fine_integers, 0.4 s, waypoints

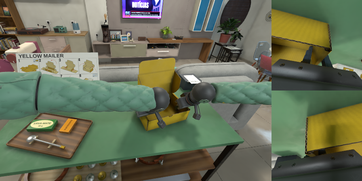R 779 0 23, 49 18 -85, -34 94 0, 9. L 703 206 40, 49 17 -86, -34 94 0, 29. Camera 249 258 498, 82 -2 -57, -1 -100 3
77947,-13,2251,-4493,25549,1239,941,70334,20593,3961,-4451,25652,1227,2860

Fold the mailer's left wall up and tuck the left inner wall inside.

78073,38,1149,-4464,25323,1300,839,70570,21236,2943,-4395,25318,1337,0
